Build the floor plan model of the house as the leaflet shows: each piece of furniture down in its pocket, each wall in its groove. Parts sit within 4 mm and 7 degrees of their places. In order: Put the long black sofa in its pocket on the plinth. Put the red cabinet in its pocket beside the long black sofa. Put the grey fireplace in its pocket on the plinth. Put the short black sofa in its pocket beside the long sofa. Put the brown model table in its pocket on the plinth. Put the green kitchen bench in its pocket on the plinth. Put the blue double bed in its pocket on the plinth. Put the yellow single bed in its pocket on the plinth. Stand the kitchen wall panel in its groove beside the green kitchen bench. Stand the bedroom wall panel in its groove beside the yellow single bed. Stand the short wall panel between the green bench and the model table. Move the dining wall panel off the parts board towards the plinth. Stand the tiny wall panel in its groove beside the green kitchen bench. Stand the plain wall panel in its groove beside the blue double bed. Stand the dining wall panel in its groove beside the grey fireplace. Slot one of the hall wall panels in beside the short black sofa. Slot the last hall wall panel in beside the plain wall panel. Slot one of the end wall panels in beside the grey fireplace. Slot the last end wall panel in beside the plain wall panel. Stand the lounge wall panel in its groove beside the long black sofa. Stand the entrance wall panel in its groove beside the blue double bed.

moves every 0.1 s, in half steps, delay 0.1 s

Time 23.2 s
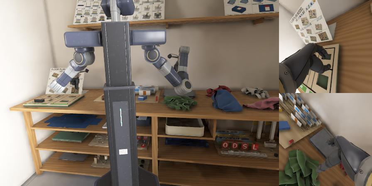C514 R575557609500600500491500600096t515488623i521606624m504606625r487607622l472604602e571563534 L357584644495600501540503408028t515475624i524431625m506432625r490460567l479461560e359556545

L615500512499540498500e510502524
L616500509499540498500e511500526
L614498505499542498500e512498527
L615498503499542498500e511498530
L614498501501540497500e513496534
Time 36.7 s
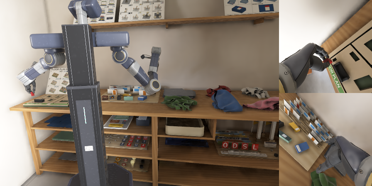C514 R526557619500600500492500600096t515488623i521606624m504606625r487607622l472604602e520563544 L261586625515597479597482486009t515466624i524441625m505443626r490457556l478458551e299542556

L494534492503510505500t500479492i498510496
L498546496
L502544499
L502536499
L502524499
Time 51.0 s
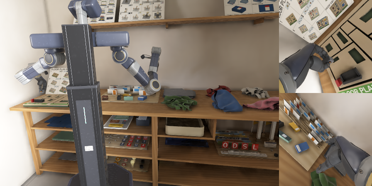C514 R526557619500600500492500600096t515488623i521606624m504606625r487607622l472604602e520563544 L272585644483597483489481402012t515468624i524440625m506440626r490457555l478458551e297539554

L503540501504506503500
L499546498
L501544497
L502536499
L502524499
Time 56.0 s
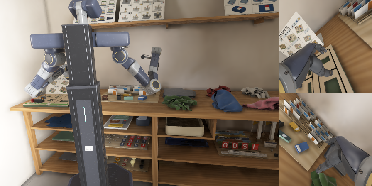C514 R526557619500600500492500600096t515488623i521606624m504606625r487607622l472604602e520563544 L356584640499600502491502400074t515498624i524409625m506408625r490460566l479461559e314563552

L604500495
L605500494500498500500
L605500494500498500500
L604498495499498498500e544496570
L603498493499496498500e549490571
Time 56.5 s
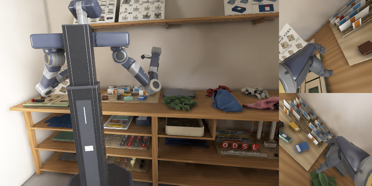C514 R526557619500600500492500600096t515488623i521606624m504606625r487607622l472604602e520563544 L382584639499600501494501400074t515498624i524409625m506408625r490460566l479461559e323565566

L603498493e557490569
L604500495500498500500e565488567
L604500495500496500500e572486564
L605498494e577484556
L604498492501498497500e581480550
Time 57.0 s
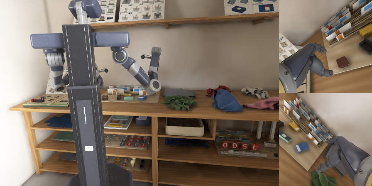C514 R526557619500600500492500600096t515488623i521606624m504606625r487607622l472604602e520563544 L412584638499600500497500400074t515498624i524409625m506408625r490460566l479461559e339561585

L604498492501498497500e584478544
L603500493e588476537
L599502495500498500500e587476528
L595504495e585476519
L574510495501498497500e566482508
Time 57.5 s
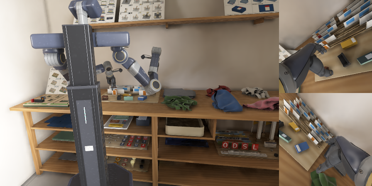C514 R526557619500600500492500600096t515488623i521606624m504606625r487607622l472604602e520563544 L441584636499600500500500400074t515498624i524409625m506408625r490460566l479461559e364555597

L545516494
L519512497
L504504498
L499500498
hold
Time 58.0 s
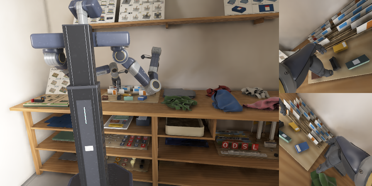C514 R526557619500600500492500600096t515488623i521606624m504606625r487607622l472604602e520563544 L450587636500600500500500400074t515498624i524409625m506408625r490460566l479461559e374553597

hold
L496518497
L495538496
L496546497
L499546498
L499544498
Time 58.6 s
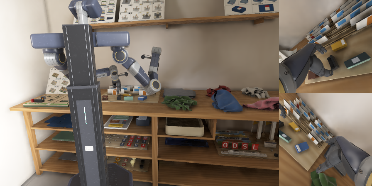C514 R526557619500600500492500600096t515488623i521606624m504606625r487607622l472604602e520563544 L450594636500600500500500400074t515498624i524409625m506408625r490460566l479461559e373556595

L498542496
L498532496
L499520498
L499508498
hold
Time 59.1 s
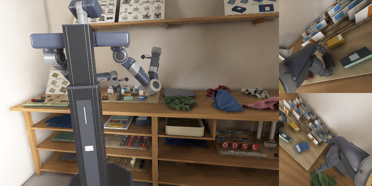C514 R526557619500600500492500600096t515488623i521606624m504606625r487607622l472604602e520563544 L450604636500600500500500400074t515498624i524409625m506408625r490460566l479461559e372559592

hold
L497498499t500495500i500504500m500504500
Li500505500m500505500
Lt500495500i500505500m500505500
Lt500495500i500505500m500505500
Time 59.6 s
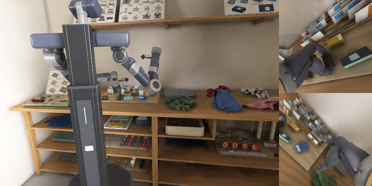C514 R526557619500600500492500600096t515488623i521606624m504606625r487607622l472604602e520563544 L450605636500600500500500400065t515493624i523414625m506413625r490460566l479461559e372559592

Lt500495500i500505500m500505500
Lt500496500i500505500m500505500
Lt499500500i500505500m500505500
Li500501500m501500500
Lt500491500i500503500m500502500r500500499
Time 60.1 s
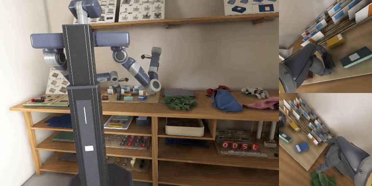C514 R526557619500600500492500600096t515488623i521606624m504606625r487607622l472604602e520563544 L450605636500600500500500400058t515492624i524419625m506419625r490460566l479461559e372559592

Lt502481498i500506499m500505499r500500497l500500497
Lt502476497i499510499m500510498l501500497
Lm500511498r500500497
Lt502478497i499513499m500513498r500500497l501499498
Ll501499498
Lr500500497l500500498
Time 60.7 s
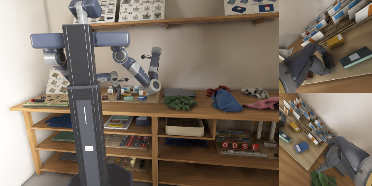C514 R526557619500600500492500600096t515488623i521606624m504606625r487607622l472604602e520563544 L450605636500600500500500400054t515488624i524419625m507419625r490460561l479460555e372559592

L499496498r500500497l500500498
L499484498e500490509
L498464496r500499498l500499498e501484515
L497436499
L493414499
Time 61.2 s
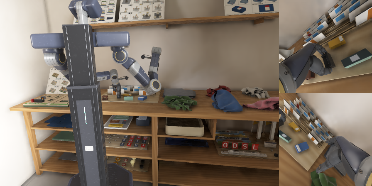C514 R526557619500600500492500600096t515488623i521606624m504606625r487607622l472604602e520563544 L450599635500600500500500400054t515489624i524419625m507419625r490459558l479460553e372558594

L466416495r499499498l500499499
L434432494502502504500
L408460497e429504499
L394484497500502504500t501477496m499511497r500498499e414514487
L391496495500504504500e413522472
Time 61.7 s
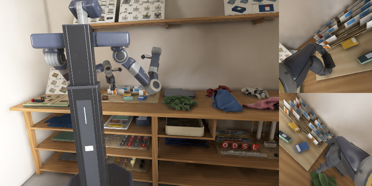C514 R526557619500600500492500600096t515488623i521606624m504606625r487607622l472604602e520563544 L434582635499600502499502400054t515489624i524419625m507419625r490458556l478458551e363555596

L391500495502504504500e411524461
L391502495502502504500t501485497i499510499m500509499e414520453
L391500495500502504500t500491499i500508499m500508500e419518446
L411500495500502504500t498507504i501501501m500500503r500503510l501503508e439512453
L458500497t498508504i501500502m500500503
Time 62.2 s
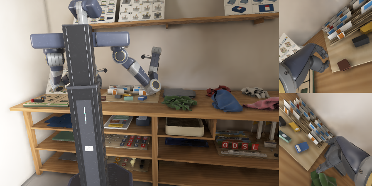C514 R526557619500600500492500600096t515488623i521606624m504606625r487607622l472604602e520563544 L404582635496600503497503400010t517461620i523436624m506435623r490457556l478458551e338561584

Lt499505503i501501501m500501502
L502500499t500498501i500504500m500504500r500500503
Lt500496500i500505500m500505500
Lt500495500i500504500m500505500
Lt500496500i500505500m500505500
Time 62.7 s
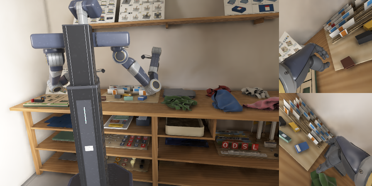C514 R526557619500600500492500600096t515488623i521606624m504606625r487607622l472604602e520563544 L401582635495600503496503400013t515466624i524439625m506438625r490460566l479461559e334562582

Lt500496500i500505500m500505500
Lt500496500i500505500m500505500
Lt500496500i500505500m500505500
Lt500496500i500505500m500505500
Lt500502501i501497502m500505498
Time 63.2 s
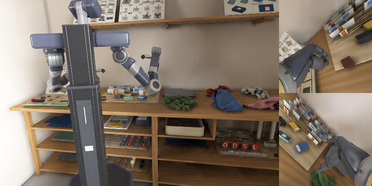C514 R526557619500600500492500600096t515488623i521606624m504606625r487607622l472604602e520563544 L401582635495600503496503400000t515459624i524447626m506446626r490460566l479461559e335562582

Lt499519503i501478504m499512486
Lt500535502i497462502m499514467
Lt501540500i492458497m500508459
Lt501535496i492470495m501499467
Lt500522495i494483495m501495482
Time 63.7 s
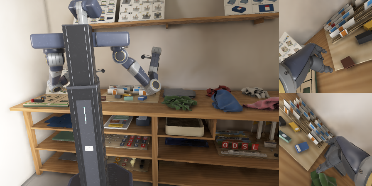C514 R526557619500600500492500600096t515488623i521606624m504606625r487607622l472604602e520563544 L401582635495600503496503400047t515496627i520406628m505461586r490460566l479461559e335562582

Lt499511497i497492497m501497493
Lm501498497
hold
Lt500498501i499501500
L497498499500500496500t500489501i499509500
L497498499497502490500i500511500
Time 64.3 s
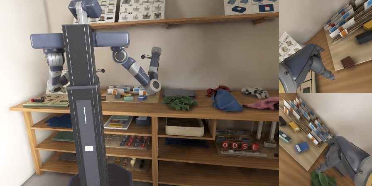C514 R526557619500600500492500600096t515488623i521606624m504606625r487607622l472604602e520563544 L401582635495600503496503400068t515511623i515400626m507456574r490460566l479461559e334562581

L504498503494504485500t500487501
L513498507490504476500i500509499
L527498513487506471500i500512500
L545496521486506469500t500498498i500506500
L557498526485506467500t500493499i500506500
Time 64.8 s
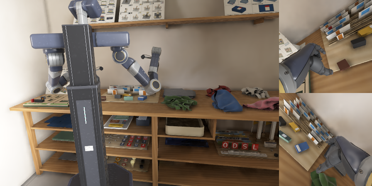C514 R526557619500600500492500600096t515488623i521606624m504606625r487607622l472604602e520563544 L407582637515599493492495400044t515496625i515418625m507456574r490460566l479461559e336564580

L565500529485506467500t500490500e522494520
L569500531485506467500t501500500e525492525
L569502531485506467500t501495500i501508500m500500499r500500499l500499499e529492525
L565508529483506468500t500498500i500500501m499500500r499500500l500500501
L556514525481506469500i500499500r500500501l500500501
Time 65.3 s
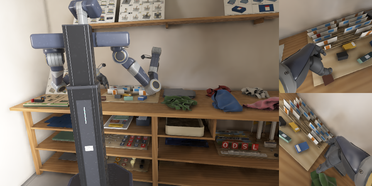C514 R526557619500600500492500600096t515488623i521606624m504606625r487607622l472604602e520563544 L425582644541589478483483403035t515490625i515423625m507456574r490460566l479461559e341562585

L542520519481506469500t500498500i500499500r500500501l500500501
L525524514482506471500t500498500i500499500
L514524509485504476500t500498500i500499500
L505518504492502484500
L500510500495500491500
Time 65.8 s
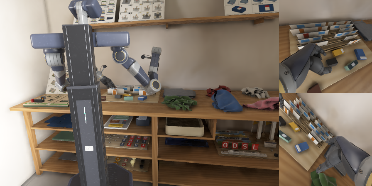C514 R526557619500600500492500600096t515488623i521606624m504606625r487607622l472604602e520563544 L437587649560569461472472408031t515486625i515422626m506456574r490460567l479461560e348563587

hold
hold
L496502497t500499500i500501500
L498516496t500496500i500504500r500500499l500500499
L500532496500498500500t500492499i500508499m501500497r500500497l500500497
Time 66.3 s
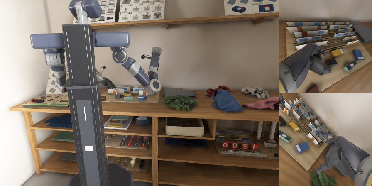C514 R526557619500600500492500600096t515488623i521606624m504606625r487607622l472604602e520563544 L437588649563566459471471409031t515485625i515422626m506456574r490460567l479461560e348564586

L501540497t500499500i499500500m501500500r500500499l501500500
L503542496500498500500t500502500i500497500m500500501r500500501l500500501
L510542490
L518542486502498499500
L518532486
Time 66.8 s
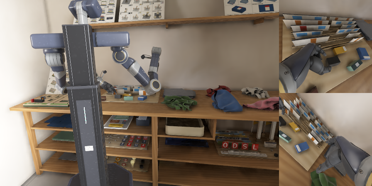C514 R526557619500600500492500600096t515488623i521606624m504606625r487607622l472604602e520563544 L438599648563566460472471408028t515483624i515423625m506456574r490460566l478461560e350567582

L512518489
L503508494
L499502498
hold
L499498498t500495500i500504500
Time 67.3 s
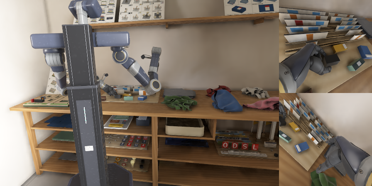C514 R526557619500600500492500600096t515488623i521606624m504606625r487607622l472604602e520563544 L441604646564566461473472408029t515483624i515423625m506456574r490460566l478461560e352569581

Lt500494500i500505500
hold
Lt500495500i500505500
Lt500496500i500505500
Lt500496500
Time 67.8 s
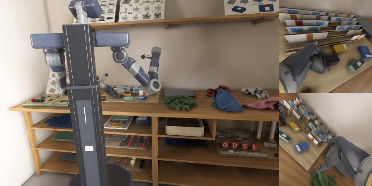C514 R526557619500600500492500600096t515488623i521606624m504606625r487607622l472604602e520563544 L441604646564566461473472408020t515477625i516428625m506456574r490460566l478461560e352569581

Lt500499500i500501500
Lt500493498i500507498m500500499r500500499l501500499
Lt501487497i501513497m500500497r500500497l501500497
Lt501483495i502517495
Lm500500497r500500497l501500497
Lt501483496i502517496m500500497r500500497l501499497
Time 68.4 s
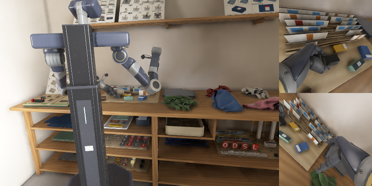C514 R526557619500600500492500600096t515488623i521606624m504606625r487607622l472604602e520563544 L441604646564566461473472408016t515474624i516431625m506456571r490460563l479461557e352569581

Lm500500497
Lm500500497r500500497l500500498
Lm500500497r500500497l500500498
L499498498
L499492498m500500497r500499497l500499498
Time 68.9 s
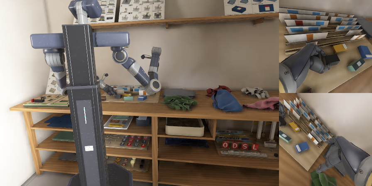C514 R526557619500600500492500600096t515488623i521606624m504606625r487607622l472604602e520563544 L441604646564566461473472408016t515474624i515431625m506456567r490460559l479460553e352569581

L502484499499500503500e496490514
L504482498502502512500m500500497e497482524
L504482498508504523500
L504482498510506527500m500499498r500499499l500499499
L501482497508504528500
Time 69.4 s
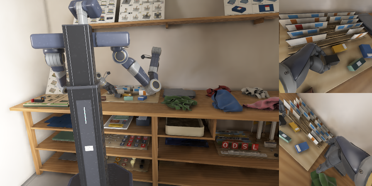C514 R526557619500600500492500600096t515488623i521606624m504606625r487607622l472604602e520563544 L442601647552576462474472408016t515474624i515431625m506456563r490459557l479459552e352564586

L499484498508504528500
L498486496511506528500i502517495r499498499
L498484496511506528500
L499486498510504527500
L499488498511504526500
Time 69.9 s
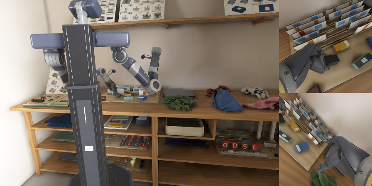C514 R526557619500600500492500600096t515488623i521606624m504606625r487607622l472604602e520563544 L441597647528590468478474406016t515475624i515431625m506455562r490457556l478458551e356557594

L498488496510506527500
L498488496510506527500
L498490496512504527500e522470525
L498492496512504527500e523470522
L500492496511506526500
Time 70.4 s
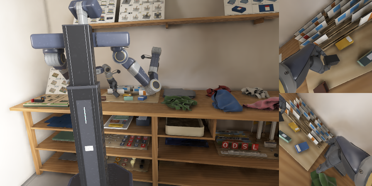C514 R526557619500600500492500600096t515488623i521606624m504606625r487607622l472604602e520563544 L440595647505597477479478405016t515475624i515431625m506455562r490457556l478458551e360552599

L500494496511506526500
L500494496511504526500
L500494496511504526500
L500496496512506527500
L499498494514506527500
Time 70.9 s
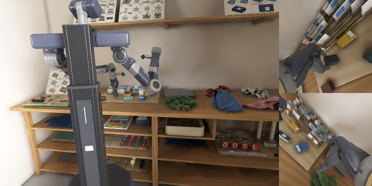C514 R526557619500600500492500600096t515488623i521606624m504606625r487607622l472604602e520563544 L439594646476597489479484403016t515475624i515431625m506455562r490457556l478458551e370545603

L499498494513504525500
L497500495513504525500
L497500495514504527500
L499502494514504527500
L499502494513506525500
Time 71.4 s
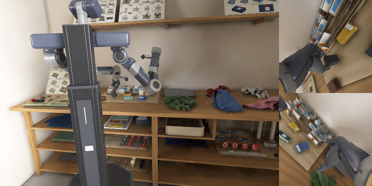C514 R526557619500600500492500600096t515488623i521606624m504606625r487607622l472604602e520563544 L438594646455589502479491403016t515475624i515431625m506455562r490457556l478458551e377542604

L501504493513506525500e535488497
L501506493515504524500
L503506494515504524500
L505508493512504523500
L503508494507504514500
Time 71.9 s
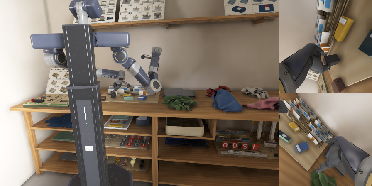C514 R526557619500600500492500600096t515488623i521606624m504606625r487607622l472604602e520563544 L438595645436575515475499403016t515475624i515431625m506455562r490457556l478458551e387540602

L500506496505502504500
L497506499
L497506499t500487497i502512497
Lt500496499i501504499
Lt500501500i500499500
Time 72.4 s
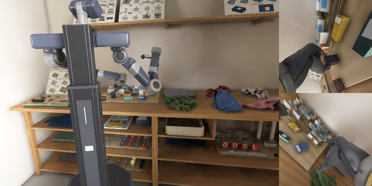C514 R526557619500600500492500600096t515488623i521606624m504606625r487607622l472604602e520563544 L439597645433572518474500403017t515475624i515431625m506455562r490457556l478458551e390541600

Lt500502500i500498500
Lt500503500i500497500
Lt500504500i500496500
Lt500506500i500495500m500501505r500502504l500502504
Li500497500m500502507r500501504l500501503
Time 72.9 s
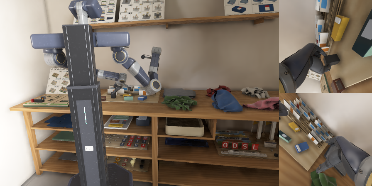C514 R526557619500600500492500600096t515488623i521606624m504606625r487607622l472604602e520563544 L439597645433572518474500403024t515480624i515425625m506455563r490457556l478459552e390541600

Lm500501509r500502507l501502506
Lm500500506r500500504l501501504
Lm500500505r500500503l500500503
Lr500500502l500500502
Lr500500502
hold
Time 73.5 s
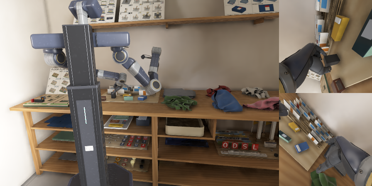C514 R526557619500600500492500600096t515488623i521606624m504606625r487607622l472604602e520563544 L439597645433572518474500403027t515483624i515424625m506457574r490459565l478461559e390541600

Lr500500501l501500501
L499498498r500501501
L506488494
L512474493r500501501
L517456493
L519442492
L519436492
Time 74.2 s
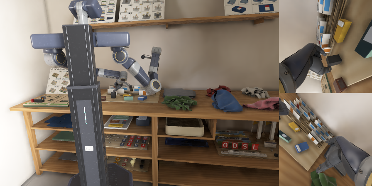C514 R526557619500600500492500600096t515488623i521606624m504606625r487607622l472604602e520563544 L441592644433572518474500403027t515483624i515424625m506457574r490460566l479461559e392539601

L517440493e521466505
L511462494
hold
L497498499498498501500
hold
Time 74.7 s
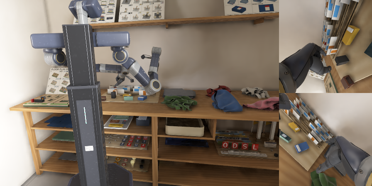C514 R526557619500600500492500600096t515488623i521606624m504606625r487607622l472604602e520563544 L445580643433572518474500403027t515483624i515424625m506457574r490460566l479461559e395533601

L498500496500500500500
L498500496
Lt500502500i500498500
L497496499499500494500
L496494500497500486500
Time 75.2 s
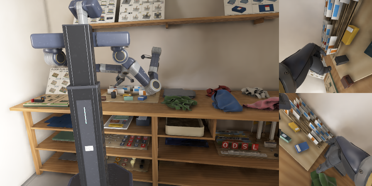C514 R526557619500600500492500600096t515488623i521606624m504606625r487607622l472604602e520563544 L445580643433572517475500403028t515483624i515424625m506457574r490460566l479461559e395533601

L493492499494500476500
L490488498493500470500
L487486500491502466500
L485490501490502464500
L483492502490500464500
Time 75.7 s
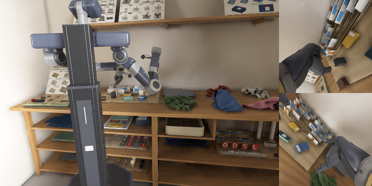C514 R526557619500600500492500600096t515488623i521606624m504606625r487607622l472604602e520563544 L444578643452587513474500403030t515485624i515422625m506457574r490460566l479461559e383535605

L481492503490500464500e434520503
L480494504489500463500e431522498
L477494503489500463500
L475496504490500464500
L473498505492500464500
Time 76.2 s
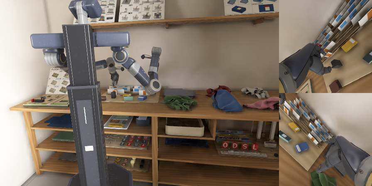C514 R526557619500600500492500600096t515488623i521606624m504606625r487607622l472604602e520563544 L441577645485599504473499404030t515485624i515422625m506457574r490460566l479461559e364542605

L472500506492502464500
L473502505490502464500
L475502504489500463500
L477504503489500463500e453538459
L479506502490500464500e460534458
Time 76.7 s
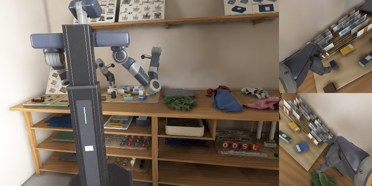C514 R526557619500600500492500600096t515488623i521606624m504606625r487607622l472604602e520563544 L435578646520598494473500404030t515485624i515422625m506457574r490460566l479461559e348554596

L481506503490502464500
L483508502490502464500
L485510501490500464500
L489510501490500464500
L491510500491500466500
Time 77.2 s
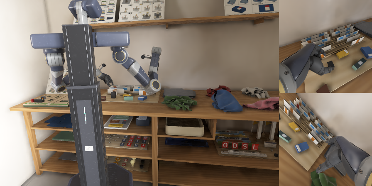C514 R526557619500600500492500600096t515488623i521606624m504606625r487607622l472604602e520563544 L432579647555582484472500404030t515485624i515422625m506457574r490460566l479461559e340565580

L493508499493500474500
L496506500496500484500
L497502499498500492500
hold
hold
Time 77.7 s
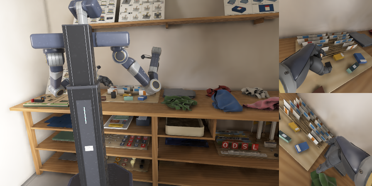C514 R526557619500600500492500600096t515488623i521606624m504606625r487607622l472604602e520563544 L431581647568571480472500404030t515485624i515422625m506457574r490460566l479461559e340569575

L501518497t500499500i500501500
L504536495
L506540494
L505538497e503506494
L507532496
